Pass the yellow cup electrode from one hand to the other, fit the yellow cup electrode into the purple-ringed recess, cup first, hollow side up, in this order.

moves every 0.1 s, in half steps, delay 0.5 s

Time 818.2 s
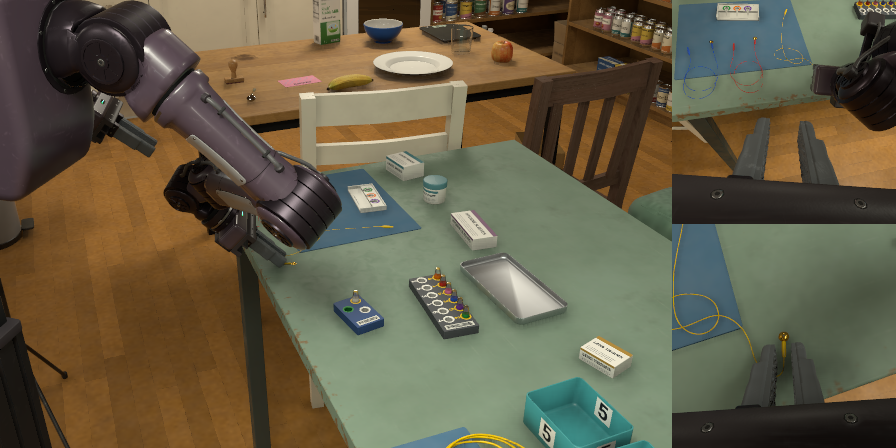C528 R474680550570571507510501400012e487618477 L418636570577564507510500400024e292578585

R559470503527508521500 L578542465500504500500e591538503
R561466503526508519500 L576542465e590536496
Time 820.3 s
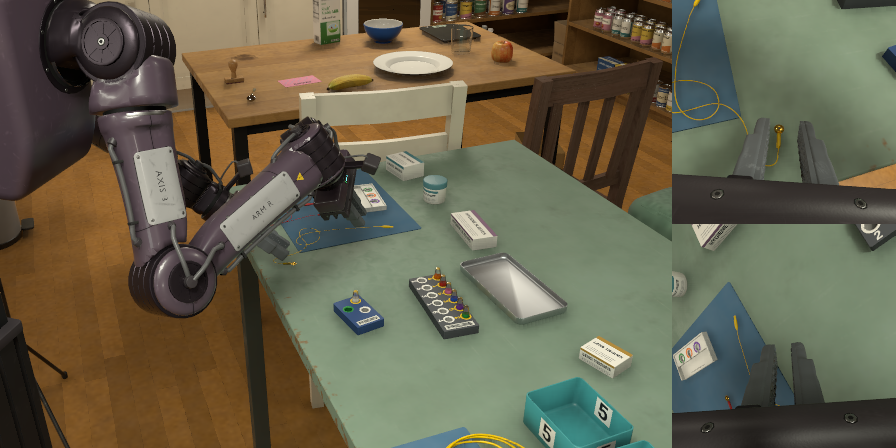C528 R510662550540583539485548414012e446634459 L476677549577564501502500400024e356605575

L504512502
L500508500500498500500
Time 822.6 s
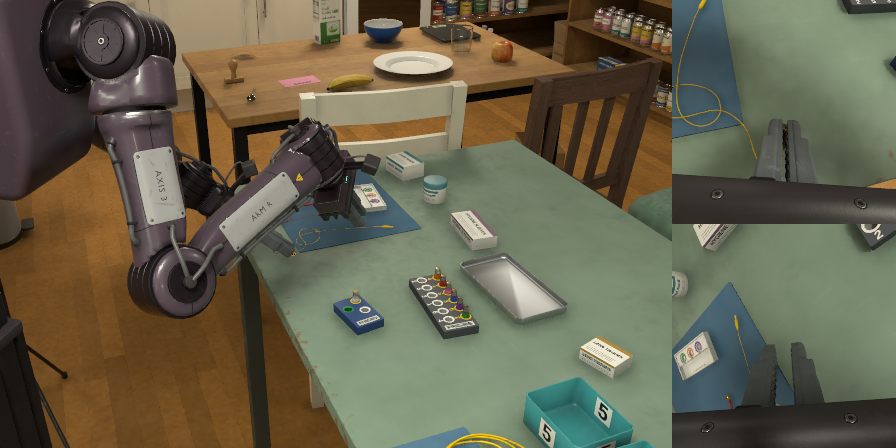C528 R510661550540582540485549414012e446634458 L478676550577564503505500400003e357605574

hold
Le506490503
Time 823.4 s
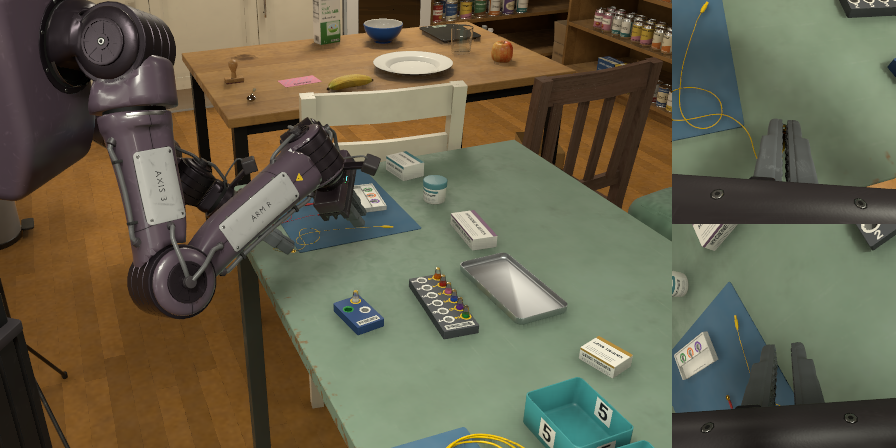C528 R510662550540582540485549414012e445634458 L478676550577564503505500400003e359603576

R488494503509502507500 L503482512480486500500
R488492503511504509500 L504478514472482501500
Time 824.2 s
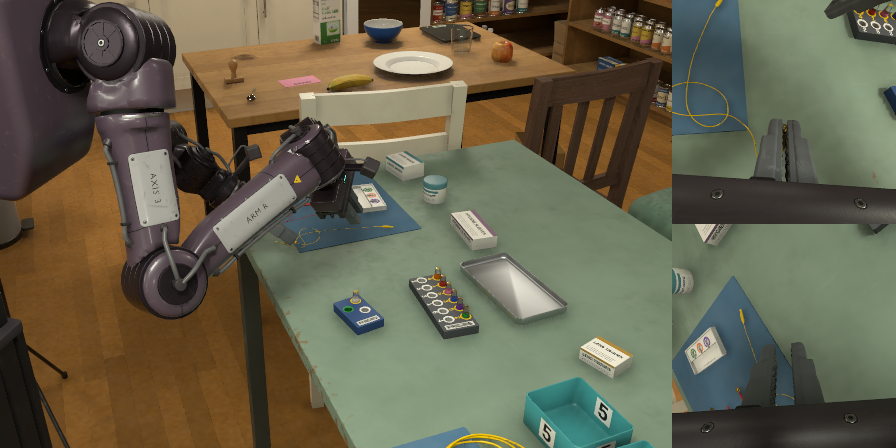C528 R508660551536581546479555419012e441636461 L480672553575566500518479404003e361597578

R486492504511504509500e500500498 L506486515470480503500
R486490504511504511500e507498493 L506488513468480502500
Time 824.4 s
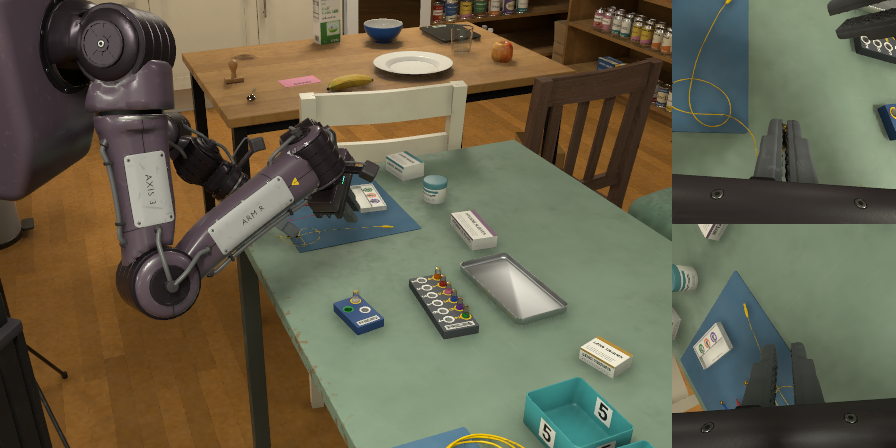C528 R507660552534581548476557421012e440636463 L481670554575566498523471407003e360597578

R487490506513502511500e505496489 L506490515470482501500
R487492506513502511500e503496488 L508490513470482501500
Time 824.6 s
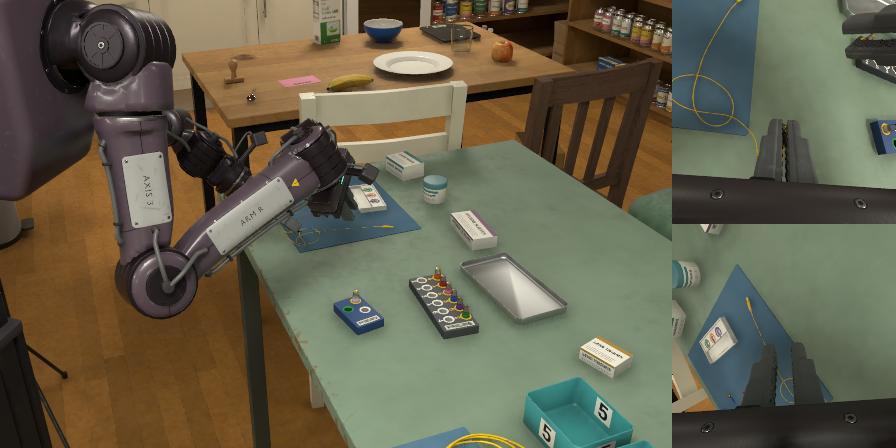C528 R505659552531580552473559424012e439637465 L482669556575566495529461413003e359599578

R486492504511504509500e500496486 L508490513470482501500
R486492504513504509500e498494486 L506490513470482503500
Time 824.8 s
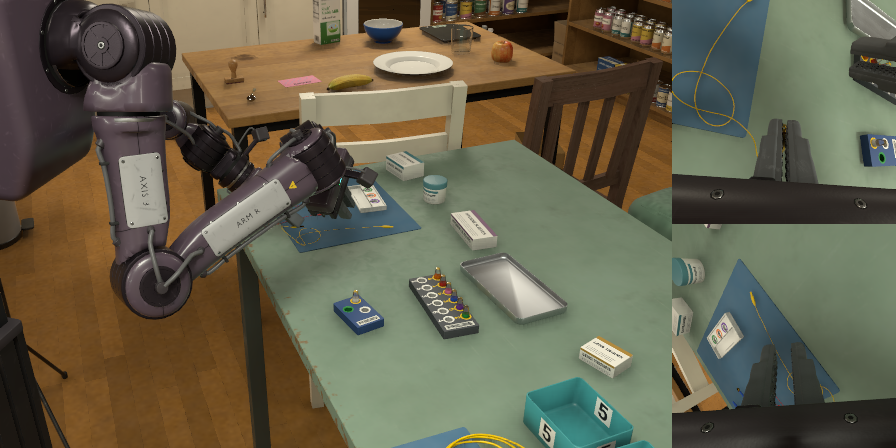C528 R504658553529578555470562428012e437638465 L483667558574567493536451420003e359600577

R487492506513504511500e501496488 L506490513470482503500
R487492506513504511500e499496492 L508490513470480501500
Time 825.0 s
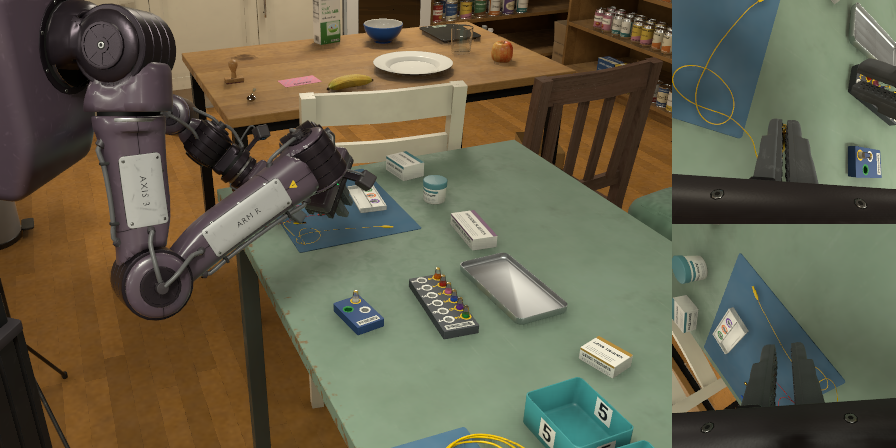C528 R503657554527577558466564431012e437637464 L484666560574566490542442430003e359601576

R487492508513502509500 L508492515470482501500
R487492508511502509500 L506492515470482503500
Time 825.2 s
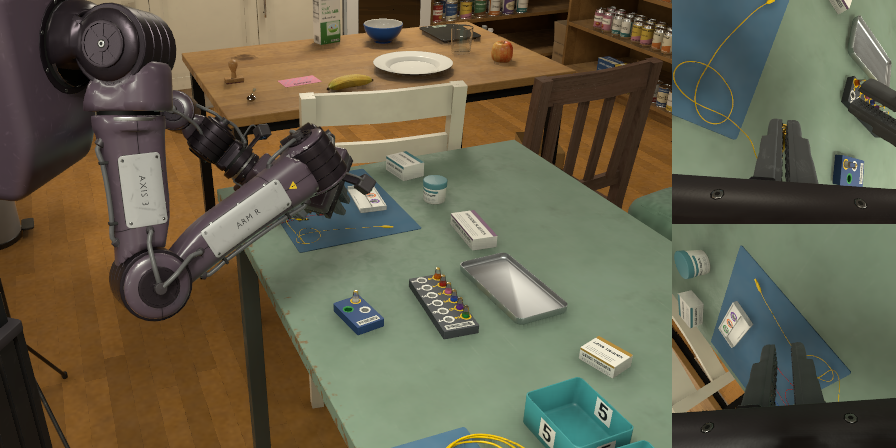C528 R501657555524575562462566435012e437636462 L485665562575565487548434443003e359603575

R487494508511504511500 L506492515470482503500
R487494508513504511500 L508492515470480501500
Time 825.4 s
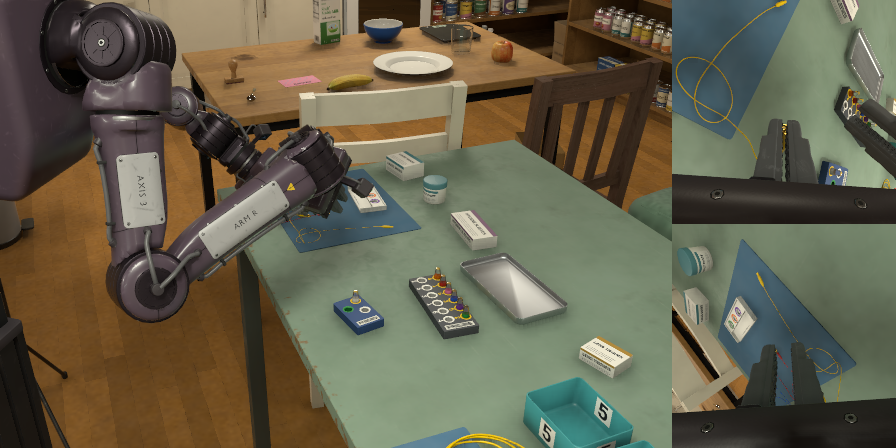C528 R500656555522572565459568439012e437636460 L486664563575565485553429454003e360604574

R487494508513504511500 L508492513470480501500
R487494510513504509500 L506492513470482501500e513494494
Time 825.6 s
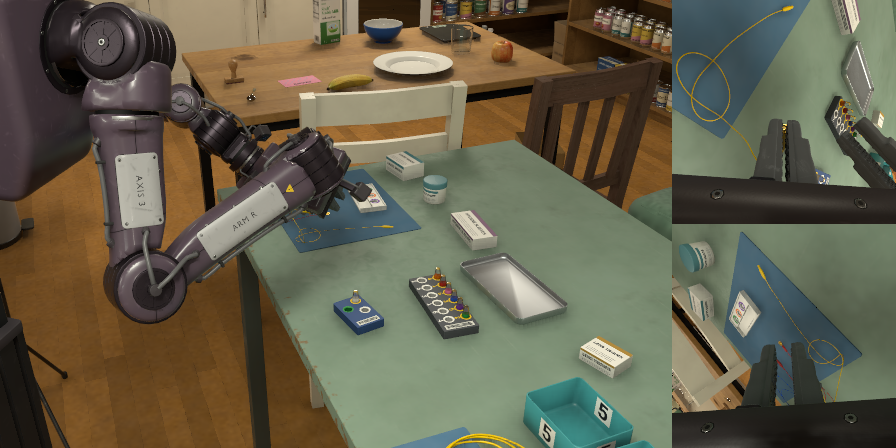C528 R499655556520570569456569443012e435636459 L487663565575564483556424467003e360605573

R487494512513504509500 L508492513470482501500
R486496516511502511500 L508492517470482503500
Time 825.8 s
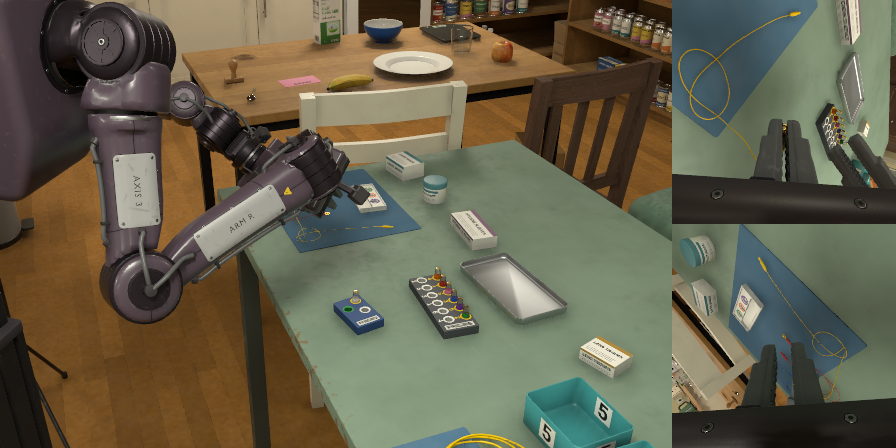C528 R497655557519568571452570447012e434636460 L488663567575563481560422480003e361605572

R487500524511502511500 L506494515470482503500
R489506527511504507500 L508492513472482501500
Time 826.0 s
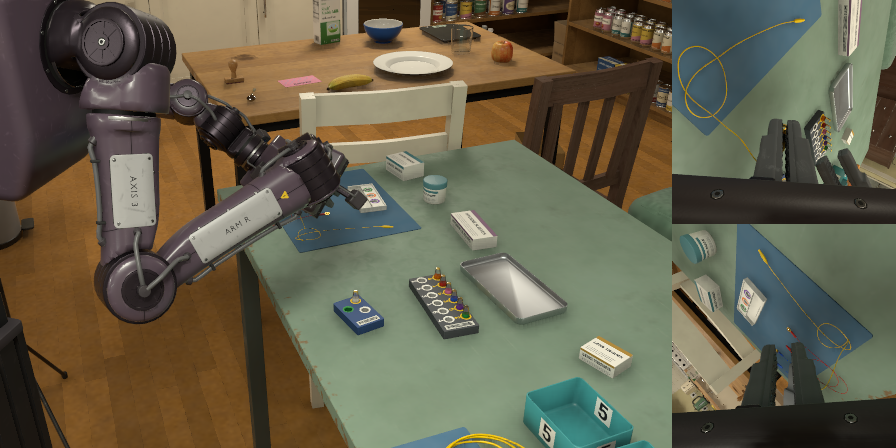C528 R497654558517565574449570450012e433636460 L489662568576561480561421491003e362606571

R493510525506502503500 L505494511476484501500
R496510521 L501494508482490502500
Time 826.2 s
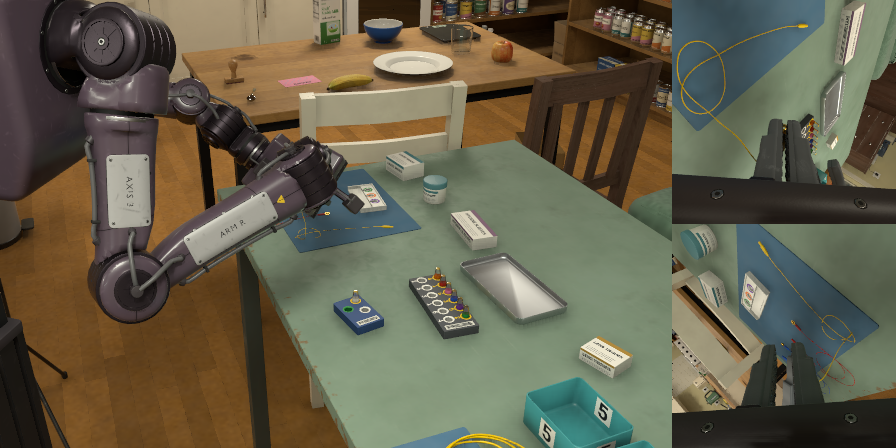C528 R495654559516562577446571454012e430636461 L490662570577559478562421504003e363606571

R498506514 L500496504490494501500e510488501
R499502506 L500496502494496501500
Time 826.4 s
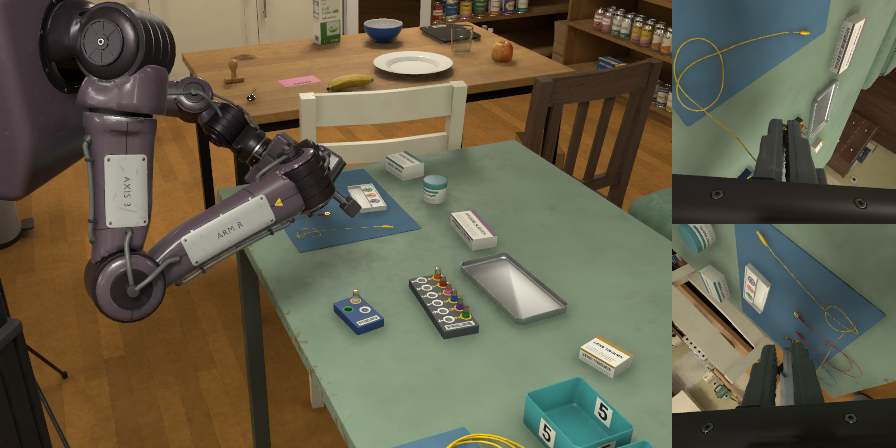C528 R494654562514559580442570459012e428637463 L491661572578557476562424521003e365605569

hold
hold
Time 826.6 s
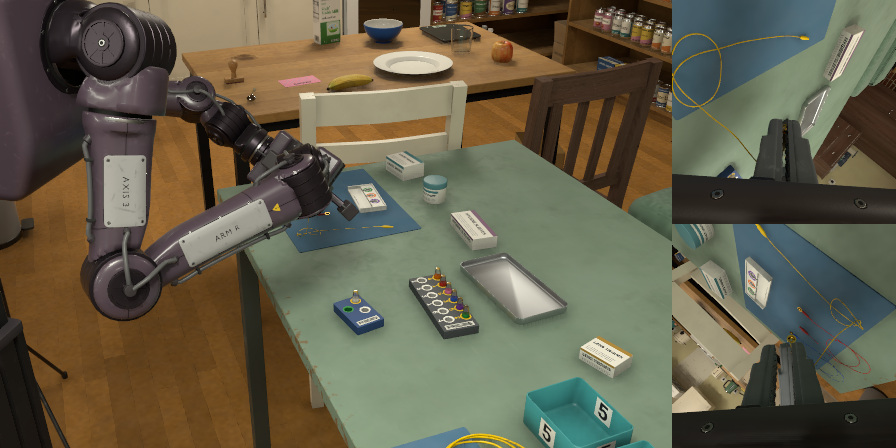C528 R493655565514557581440570461012e427637464 L492661574579556476561427530003e366605568

hold
hold
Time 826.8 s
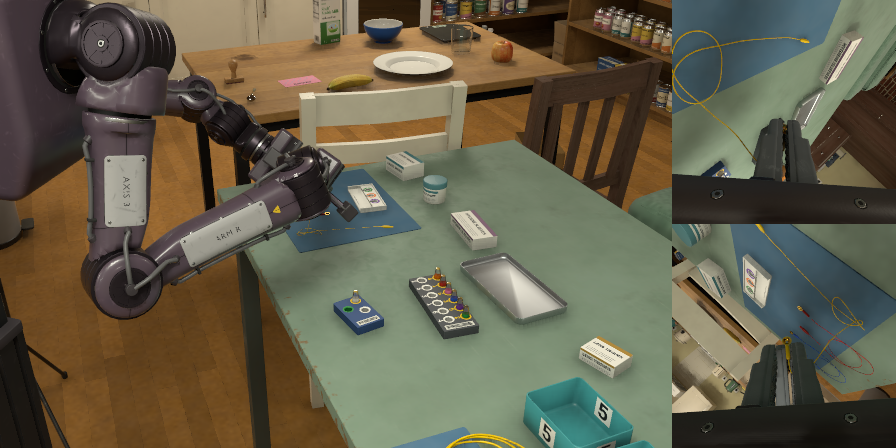C528 R493656567514557581440570461012e427638466 L493660575580555475560429537003e367604568

R498498500
L496498498
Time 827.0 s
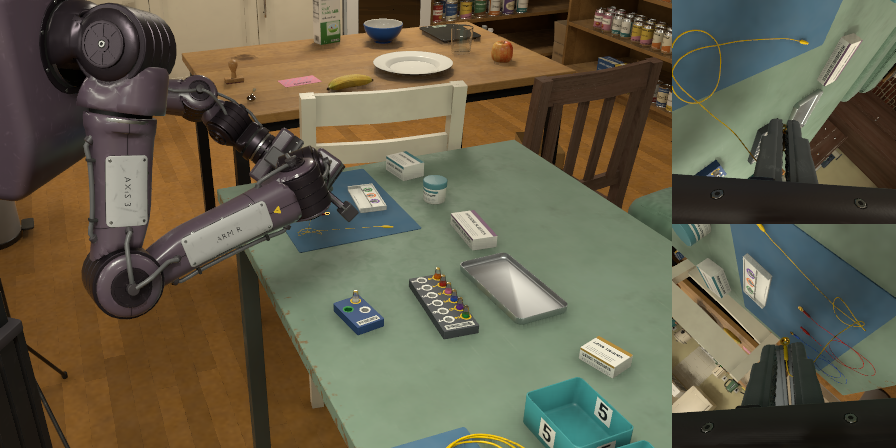C528 R494657568514557581440570461012e427638466 L493660575580555475560430538003e368604568

hold
hold
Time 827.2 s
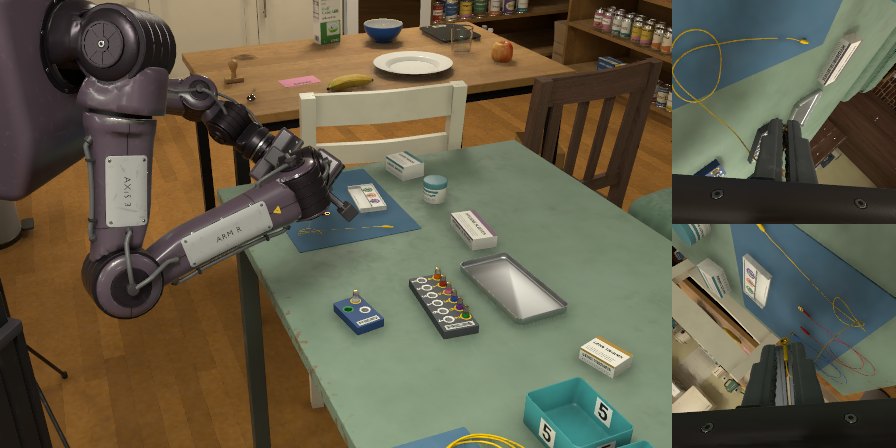C528 R493656567514557581440570461012e427638466 L493660575580555475560430538003e368604568

hold
R496500500
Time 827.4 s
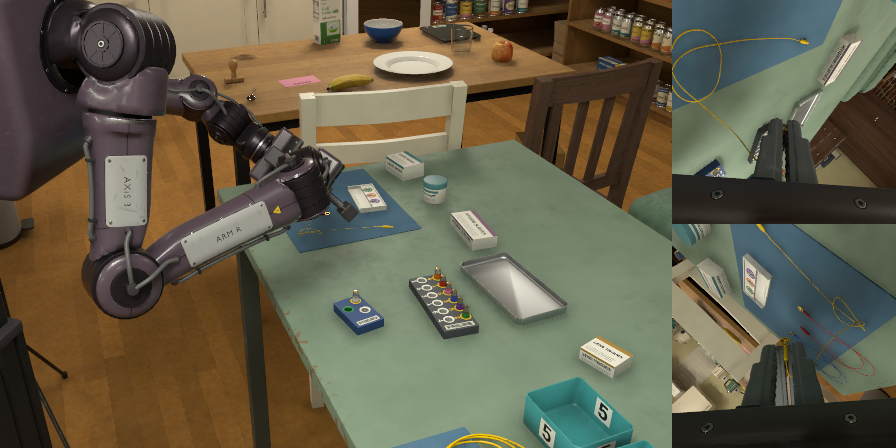C528 R493656568514557581440570461012e427638466 L493660575580555475560430538003e368604568

R496502504
R495504511
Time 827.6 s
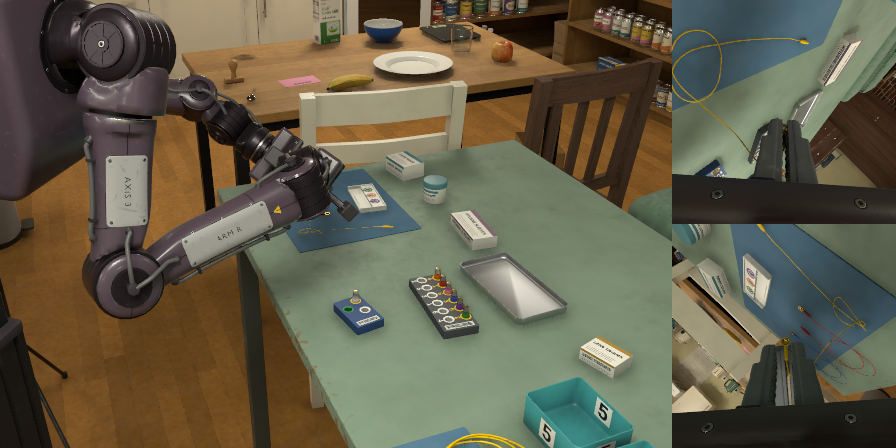C528 R493656568514557581440570461012e427638466 L493660575580555475560430538003e367604568

R496506515502498502500
R495504513
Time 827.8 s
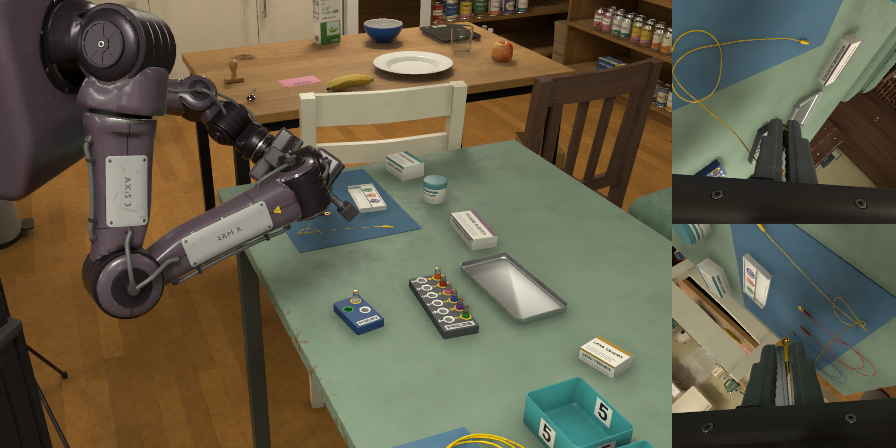C528 R493656568514557581440570461012e427638466 L493660575580555475560430538003e367604568

R495502509
R496502504
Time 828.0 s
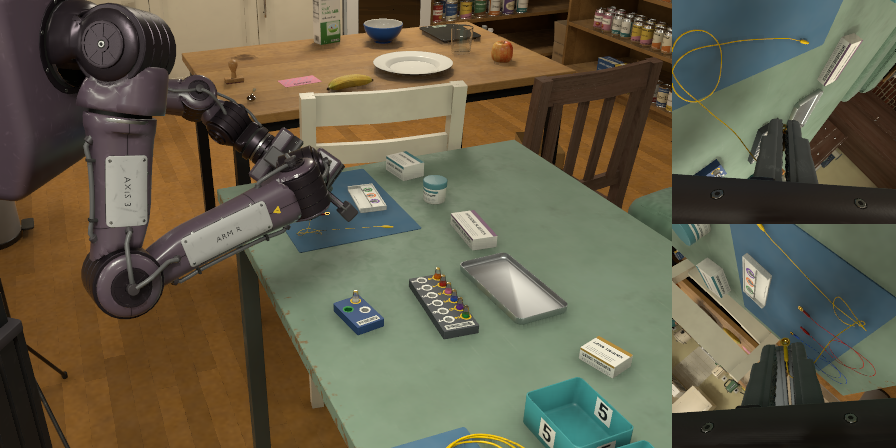C528 R493657568514557581440570461012e427638466 L493660575580555475560430538003e367604568

R496500502
hold
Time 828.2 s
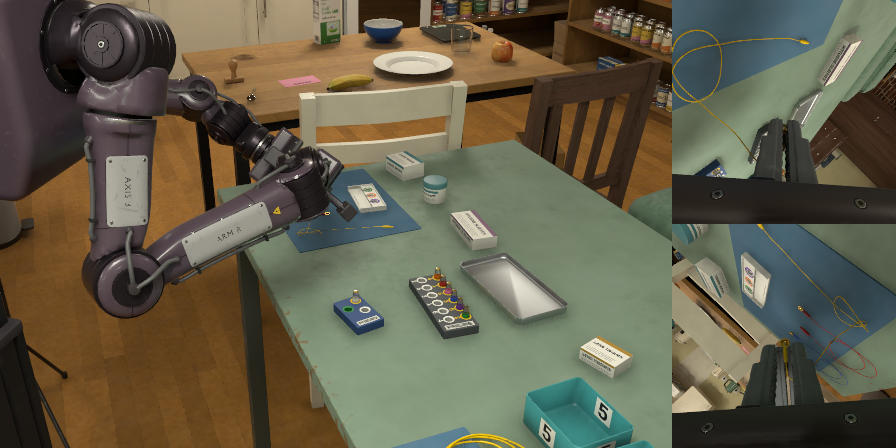C528 R493658570513556581440570461012e427638467 L493660575580555475560430538003e367604568

hold
R498498498500500500488
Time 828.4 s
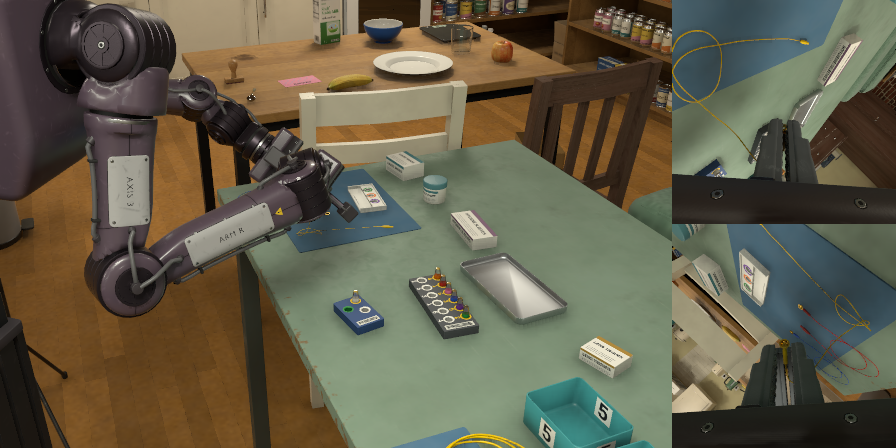C528 R493658571513556582440570461012e427638468 L493660575580555475560430538003e367604568

hold
hold
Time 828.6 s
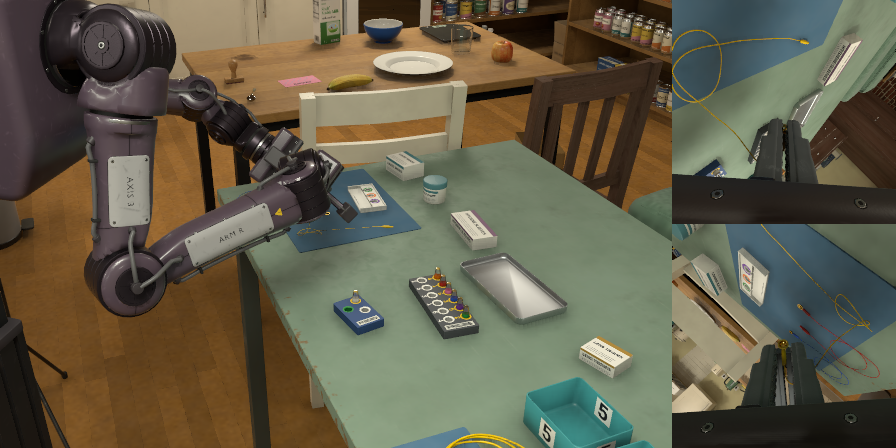C528 R493659572513556582440570461012e427638468 L493660575580555475560430538003e367604568

hold
hold
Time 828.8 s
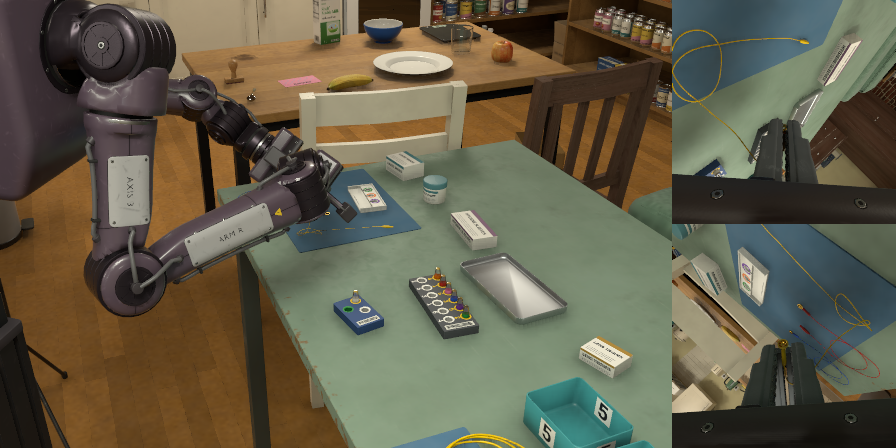C528 R493659572513556582440570461012e427638468 L493660575580555475560430538003e367604568

hold
hold
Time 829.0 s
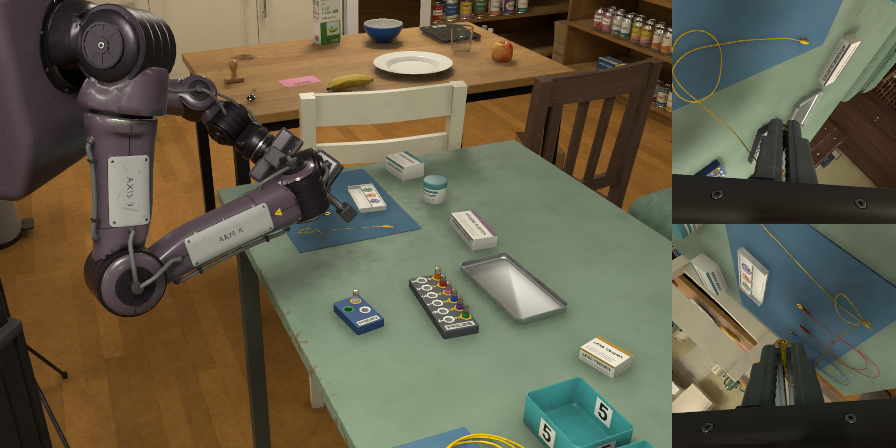C528 R493659572512556582440570461012e427638468 L493660575580555475560430538003e367604568

hold
hold
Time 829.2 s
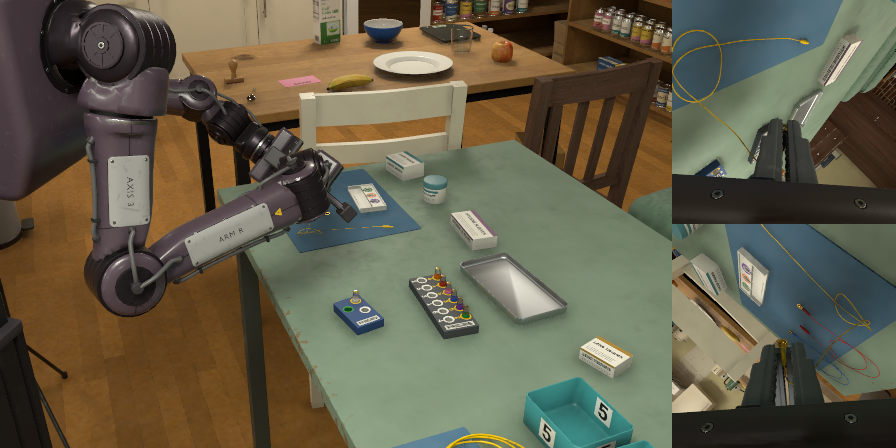C528 R493659572512556582440570461003e427638468 L493660575580555475560430538003e367604568

hold
hold
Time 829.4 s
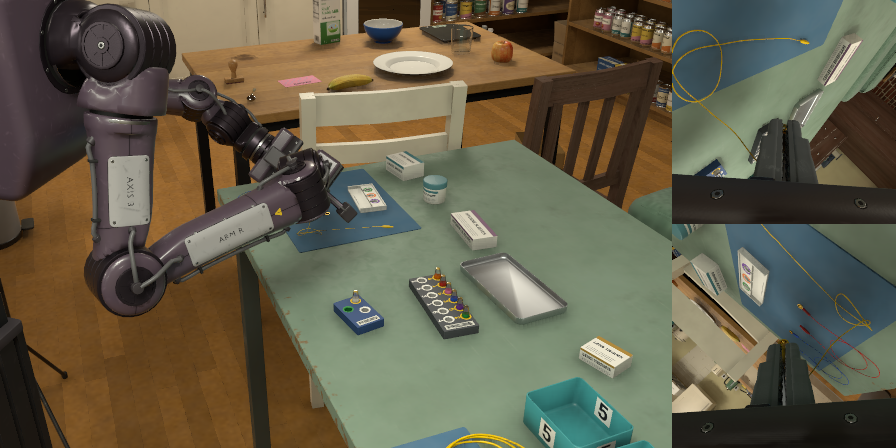C528 R493659572512556582440570461003e427638468 L493660575580555475560430538003e367604568

hold
L496498498500500500511
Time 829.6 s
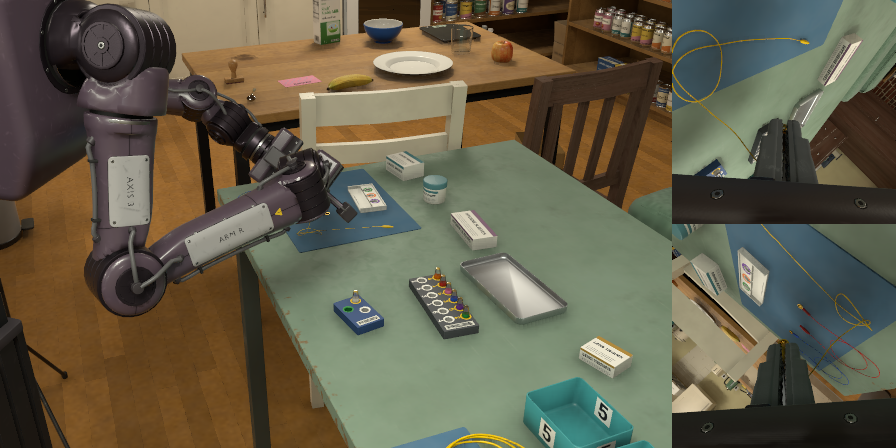C528 R493659572512556582440570461003e427638468 L493660575580555475560430538003e367604568

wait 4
L498496498
L492494501
L481488508
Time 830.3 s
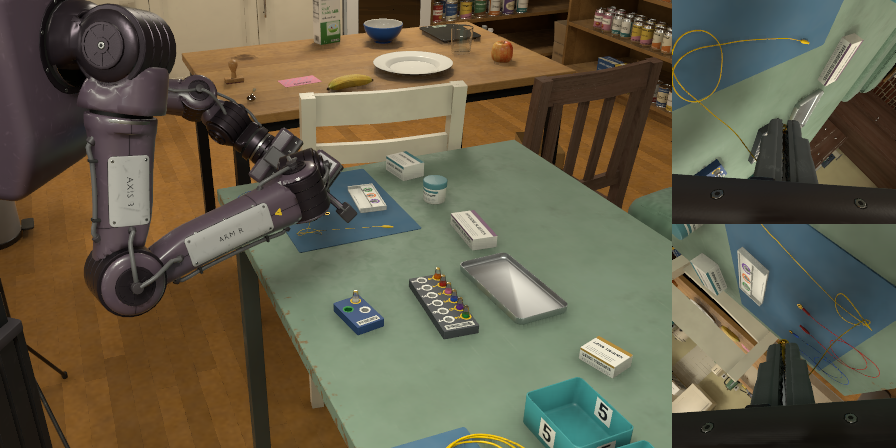C528 R493659572512556582440570461003e427638468 L492660575580555475560430538006e367604568

R498498500500500498500 L463484514
R498500504495498495500 L448476518
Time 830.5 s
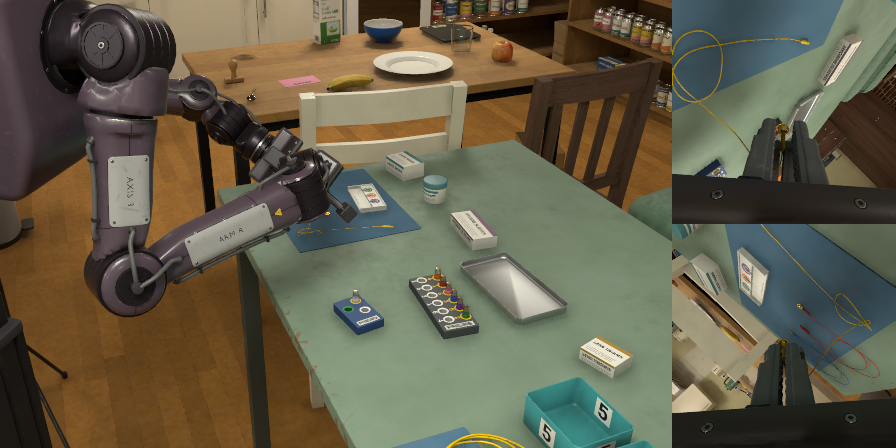C528 R493659572512556582440570461003e427638468 L492660575580555475560430538014e367604568

R501504512488496487500e514506515 L438476519
R506508519482494480500e522506520 L437476515500500498500
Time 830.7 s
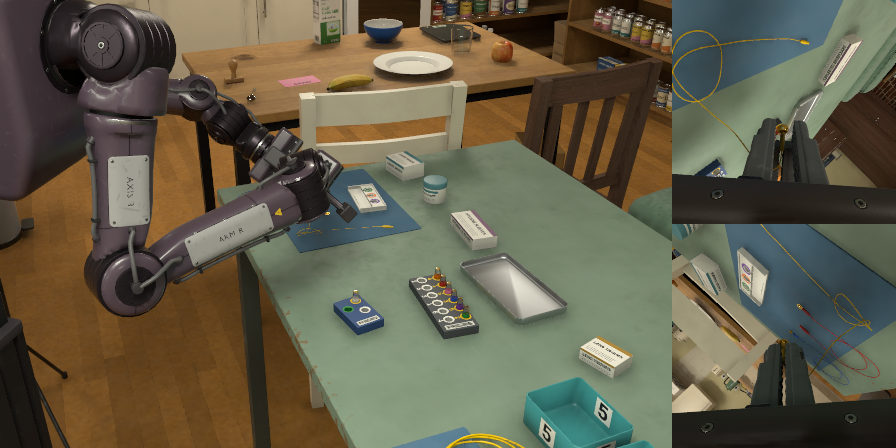C528 R493659572512556582440570461003e427638468 L492660575580555475560430538014e367604569

R511510523477492476500e530504519 L437478511
R513510525475492477500 L435478510
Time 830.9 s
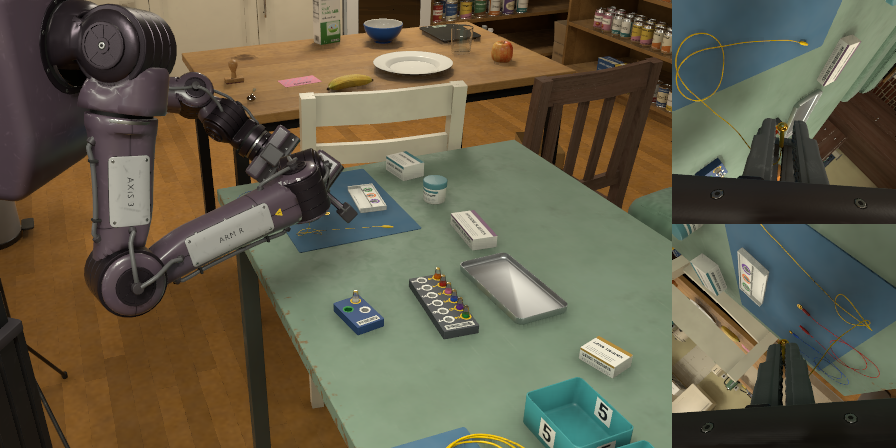C528 R493659572513556582440570461003e427638468 L489658577580555475560430538014e363605571

R511510525475492477500 L435478510
R511510525477492475500 L435478512
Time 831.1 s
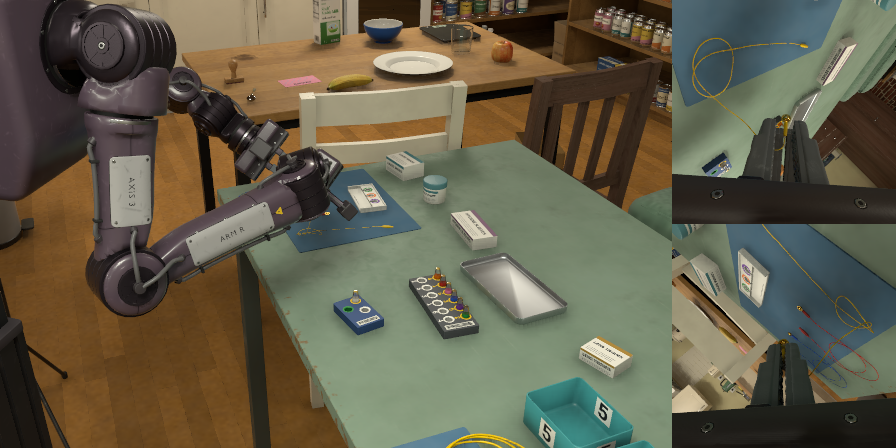C528 R493659573514559579444571457003e429639469 L482656579580555475560430538014e355607574

R511510525477492475500 L435478512
R511508525477492476500 L435478510
